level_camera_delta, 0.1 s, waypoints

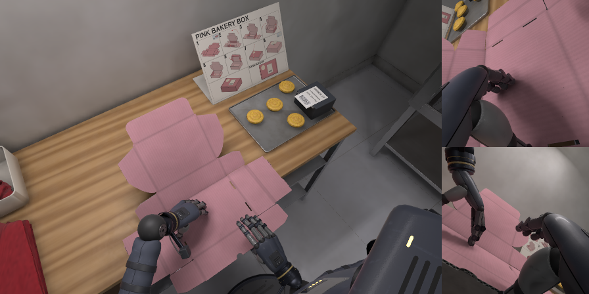R 77 880 231, -53 52 67, -32 -85 41, 96, tips 15 -14 122, 21 106 124, 4 107 125, -13 107 121, -28 104 102. L -97 913 277, 1 100 2, -68 2 -73, 96, tips 15 12 122, 21 -106 124, 4 -106 125, -13 -107 121, -28 -105 102. Base. Camera 1728, 0 84 54, 100 0 0

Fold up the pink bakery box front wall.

R480463532476503482497t500504501i500500500m500500500r500500500l500500500 L499505499498500501500t500500500i500500500m500500501r500499500l500500500 B500500500
